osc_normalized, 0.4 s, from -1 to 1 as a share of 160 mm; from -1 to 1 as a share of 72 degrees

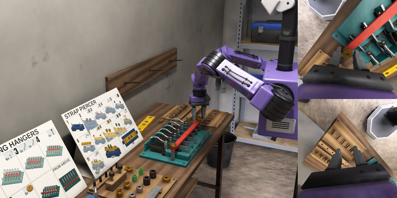R 365 -379 175, 5 -4 -100, -76 65 -6, 38. L 437 -134 86, 0 1 -100, 88 47 0, 38. Base. Camera 90 1511 759, 34 -89 -32, -94 -35 -2

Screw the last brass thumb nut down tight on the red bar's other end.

[0.000, 0.000, 0.000, 0.000, 0.000, 0.000, 0.19, 0.004, 0.000, 0.001, -0.002, -0.003, 0.662, 0.19, 0.000, 0.000, 0.000]
